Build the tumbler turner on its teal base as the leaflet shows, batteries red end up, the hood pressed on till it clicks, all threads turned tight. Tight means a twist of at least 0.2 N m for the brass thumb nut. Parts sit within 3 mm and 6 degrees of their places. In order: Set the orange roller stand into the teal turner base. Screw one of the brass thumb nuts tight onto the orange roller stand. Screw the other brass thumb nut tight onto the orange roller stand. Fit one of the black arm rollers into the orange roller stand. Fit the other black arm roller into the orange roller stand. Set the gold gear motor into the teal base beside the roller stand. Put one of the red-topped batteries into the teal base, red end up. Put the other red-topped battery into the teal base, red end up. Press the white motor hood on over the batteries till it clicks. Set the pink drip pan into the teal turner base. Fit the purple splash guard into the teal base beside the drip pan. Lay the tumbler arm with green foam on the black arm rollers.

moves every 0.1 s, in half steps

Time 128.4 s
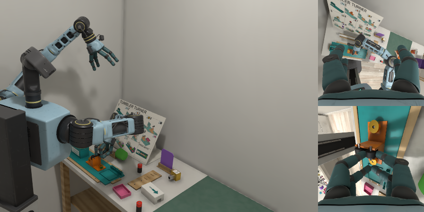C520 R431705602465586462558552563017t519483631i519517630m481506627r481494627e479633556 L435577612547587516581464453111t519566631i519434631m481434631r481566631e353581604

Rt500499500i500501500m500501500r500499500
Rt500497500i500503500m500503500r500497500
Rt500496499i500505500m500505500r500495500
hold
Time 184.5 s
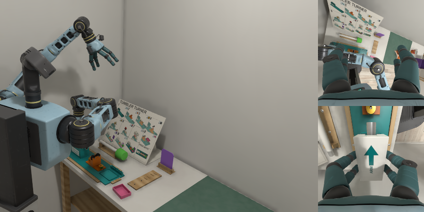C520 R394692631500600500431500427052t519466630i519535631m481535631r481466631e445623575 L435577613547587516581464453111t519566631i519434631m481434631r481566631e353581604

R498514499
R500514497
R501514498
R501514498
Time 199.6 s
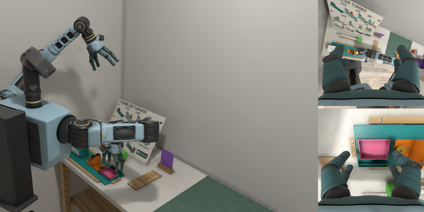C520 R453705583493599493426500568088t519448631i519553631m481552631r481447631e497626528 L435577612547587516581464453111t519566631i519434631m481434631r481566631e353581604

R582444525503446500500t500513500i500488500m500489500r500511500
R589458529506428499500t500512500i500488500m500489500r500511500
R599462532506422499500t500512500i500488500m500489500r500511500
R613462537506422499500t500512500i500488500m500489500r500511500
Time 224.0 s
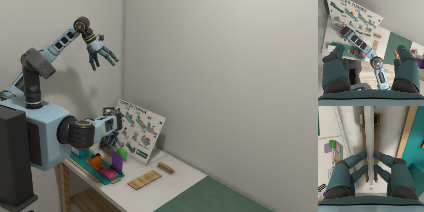C520 R436712645501600500431501428009t519486629i519512629m481512630r481487630e452637572 L435577613547587516581464453111t519566631i519434631m481434631r481566631e353581603

R498416483
R496398466
R493392441498500499500
R488398417497500498500e577436463
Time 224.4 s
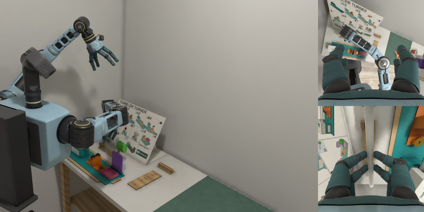C520 R435699642501600501431501428009t519486629i519512629m481512630r481487630e461628570 L435577613547587516581464454111t519566631i519434631m481434631r481566631e353581603

R484412397494500495500e573436455
R482426382492500494500e567444453 Le503502500
R481438374491500495500e560452453
R479448370491500495500
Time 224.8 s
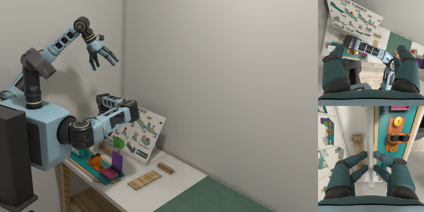C520 R433684623504600498431502428009t519486629i519512629m481512630r481487630e473618562 L435576612547587516581464453111t519566631i519434631m481434631r481566631e353581603

R481470368491500495500
R481496371491500495500
R484540394492500497500
R487576422494500498500e518526486
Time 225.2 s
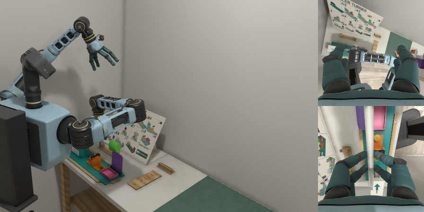C520 R430681605507600495431501428009t519486629i519512629m481512630r481487630e481615554 L435577612547587516581464453111t519566631i519434631m481434631r481566631e353581603

R490590454
R494582475
R496558489
R498534496
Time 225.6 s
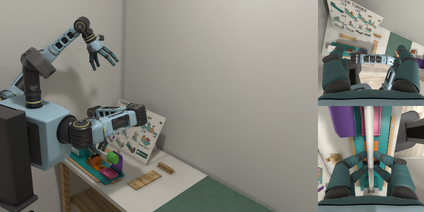C520 R429695598507599493431500428009t519486629i519512629m481512630r481487630e482621554 L435577613547587516581464454111t519566631i519434631m481434631r481566631e353581604

hold
R498504499
hold
hold
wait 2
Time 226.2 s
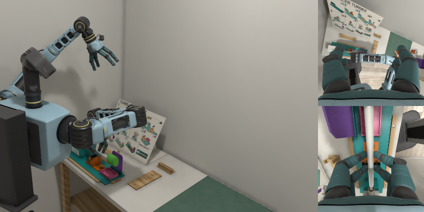C520 R429698597507600493431500428009t519486629i519512629m481512630r481487630e481622555 L435577612547587516581464453111t519566631i519434631m481434631r481566631e353581604

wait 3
R497500500
hold
hold
R498498499
hold
hold
R497500500
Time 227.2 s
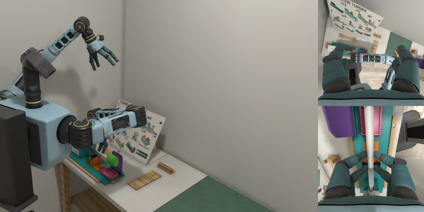C520 R429698598507600493431500428009t519486629i519512629m481512630r481487630e481622555 L435577612547587516581464453111t519566631i519434631m481434631r481566631e353581604

R494502501501502498500
R493504502501504498500i500492497m500489495
R492502504
R492500504
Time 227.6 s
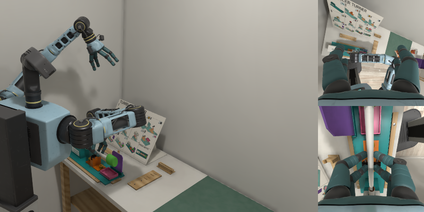C520 R428699598508599493430501429009t519486629i519512629m481512630r481487630e481622555 L435577612547587516581464453111t519566631i519434631m481434631r481566631e353581604

R491500505
R489498507
R488498509
R488498509
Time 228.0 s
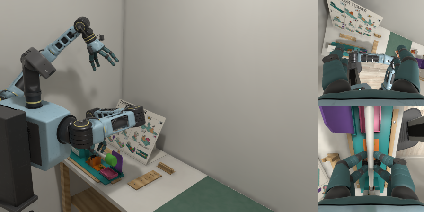C520 R427699599508599493430501429009t519486629i519512629m481512630r481487630e479622557 L435577612547587516581465453111t519566631i519434631m481434631r481566631e353581604

R500498497
hold
hold
R500498497
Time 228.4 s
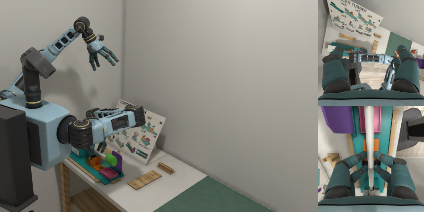C520 R427699599508599493430501429009t519486629i519512629m481512630r481487630e480623556 L435577613547587516581464454111t519566631i519434631m481434631r481566631e353581604

hold
hold
R502496494
R505496491
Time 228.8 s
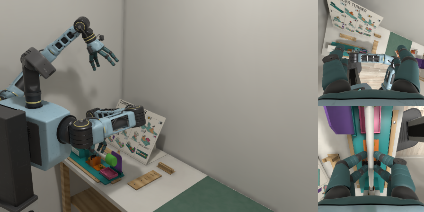C520 R427699599508599493430501429009t519486629i519512629m481512630r481487630e480622556 L435577612547587516581464453111t519566631i519434631m481434631r481566631e353581604

R505496491
R506496492
hold
hold
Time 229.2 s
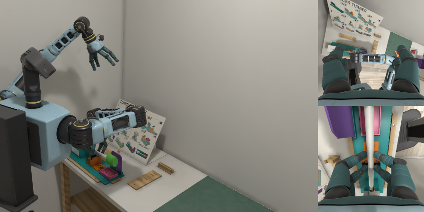C520 R429698598508599493430501429009t519486629i519512629m481512630r481487630e481622555 L435577612547587516581464453111t519566631i519434631m481434631r481566631e353581604

hold
hold
hold
hold
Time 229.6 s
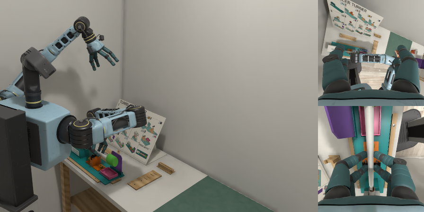C520 R429698598508599493430501429009t519486629i519512629m481512630r481487630e481622555 L435577612547587516581464453111t519566631i519434631m481434631r481566631e353581604

hold
hold
hold
hold
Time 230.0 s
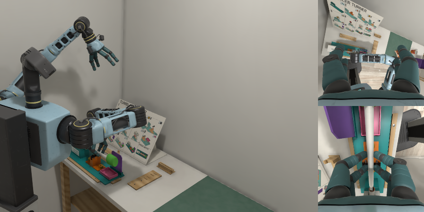C520 R429698598508599493430501429009t519486629i519512629m481512630r481487630e481622555 L435577612547587516581464453111t519566631i519434631m481434631r481566631e353581604

R494502501498500499500
R492504504
R492506504497498500500
R492504504
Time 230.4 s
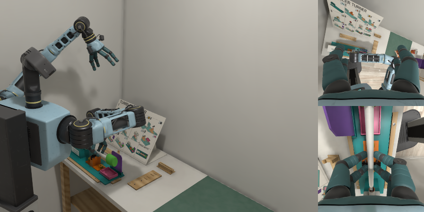C520 R428699599508599492430500429009t519486629i519512629m481512630r481487630e480623556 L435577612547587516581464453111t519566631i519434631m481434631r481566631e353581604

R492500504
R491498505
R489498507t500507497m500490496
R487498507
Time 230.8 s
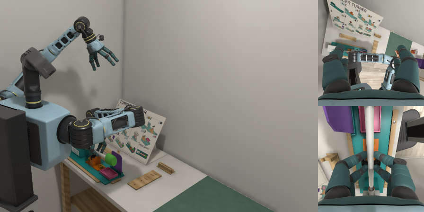C520 R427699600508599492430500428009t519486629i519512629m481512630r481487630e479623557 L435577612547587516581464453111t519566631i519434631m481434631r481566631e353581604

R487500507
R488500509502500501500
R500498497500500500500
hold
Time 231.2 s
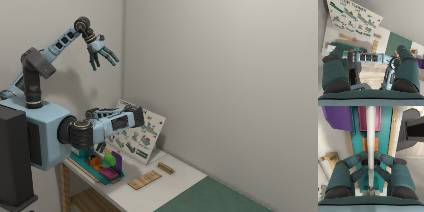C520 R426699600507599492430499428009t519487628i519513630m481513630r481488629e478623558 L436577612547587516581465453111t519566631i519434631m481434631r481566631e353581604

Rt500505498i500490496m500488495
hold
hold
hold
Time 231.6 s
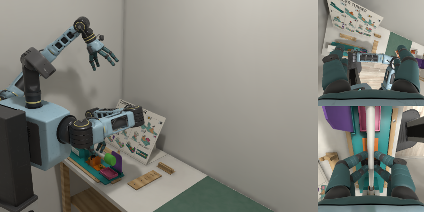C520 R426699600508599492430499428009t519487628i519512630m481512630r481488629e478623558 L435577612547587516581464454111t519566631i519434631m481434631r481566631e353581604

R497498500
R495500504502500501500
R491500505
R489502507503500502500
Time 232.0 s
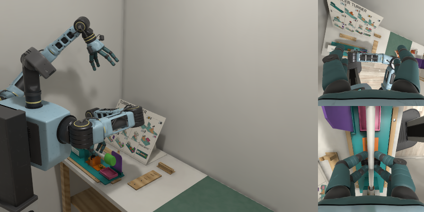C520 R426699600507599492430499428009t519487628i519513630m481513630r481488629e478623558 L436577612547587516581465453111t519566631i519434631m481434631r481566631e353581604

R488504509506500505500
R488508509507500508500
R489510507508500509500
R491510505508500509500
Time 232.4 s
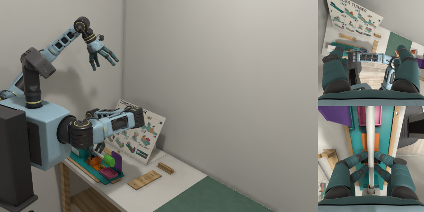C520 R424701602504600496430499428009t519488628i519513630m481513630r481488629e479625558 L435577612547587516581464453111t519566631i519434631m481434631r481566631e353581604

R492508504507500508500t500504499r500510497
R492504504
R495500504503500502500
Rr500510496
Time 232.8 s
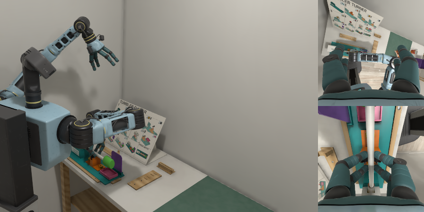C520 R423702603501600498430499428009t519487629i519512630m481513630r481488630e479626557 L435577612547587516581464453111t519566631i519434631m481434631r481566631e353581604

hold
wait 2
R497500500m500487494
R494500501
hold
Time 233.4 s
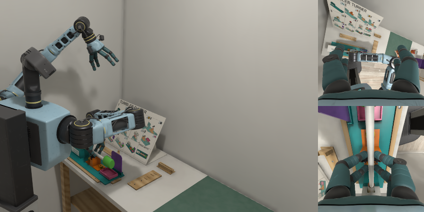C520 R423702603501600499430499428009t519487629i519512630m481513630r481488630e479626557 L435577612547587516581464453111t519566631i519434631m481434631r481566631e353581604

hold
R497498500
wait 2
Rt500502499i500495498m500494497r500505498
Rt500501500i500501500m500499500r500499500
Rt500498500i500502500m500502500r500498500
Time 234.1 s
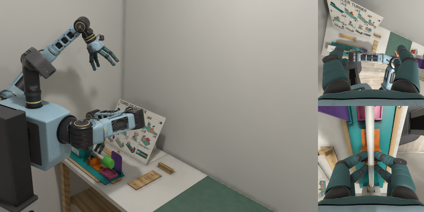C520 R423702603501600499430499428011t519486629i519514630m481514630r481487630e479626557 L435577612547587516581464453111t519566631i519434631m481434631r481566631e353581604

Rt500496500i500504500m500504500r500496500
Rt500495500i500504500m500504500r500496500
hold
Rm500502500
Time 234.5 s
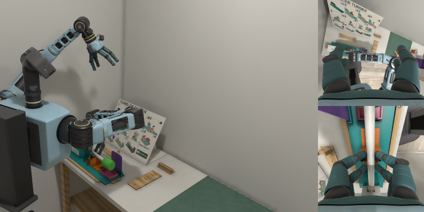C520 R423702603501600499430499428020t519481629i519517630m481518631r481483630e479626557 L435577612547587516581464454111t519566631i519434631m481434631r481566631e353581604

hold
hold
Ri500502500m500502500r500498500
Rt500499501i500503500m500503500r500497500
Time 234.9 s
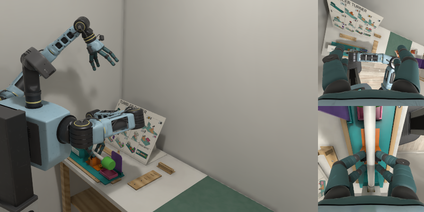C520 R423702603501600499430499428021t519481629i519519630m481519630r481482630e479626557 L435577612547587516581464453111t519566631i519434631m481434631r481566631e353581604

Rt500498501m500503500r500497500
Ri500503501r500497501
hold
R498496499
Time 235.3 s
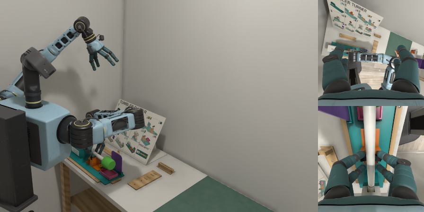C520 R423702603501600499430499428026t519480630i519522631m481521631r481478631e479626557 L435577612547587516581464453111t519566631i519434631m481434631r481566631e353581604

R498480499m500501500
R498456499
R498428499t500499501
R496406495t500493501i500506500m500507500r500494500e507456491
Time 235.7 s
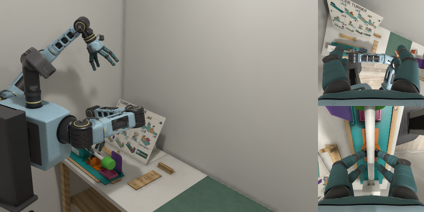C520 R423694603501600499430500428027t519479631i519522631m481522631r481478631e480623556 L435577612547587516581464453111t519566631i519434631m481434631r481566631e353581604

R491392483t500483501i500516500m500516501r500484500e507446488
R485390468e507444485
R476398449m500511500
R469412435
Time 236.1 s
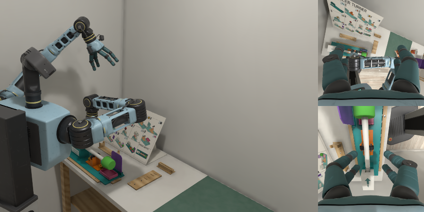C520 R420677598501600499430500428057t519463631i519536631m481537631r481464631e481615554 L435577612547587516581464454111t519566631i519434631m481434631r481566631e353581604

R469432435
R475450445
R481468462
R487482477
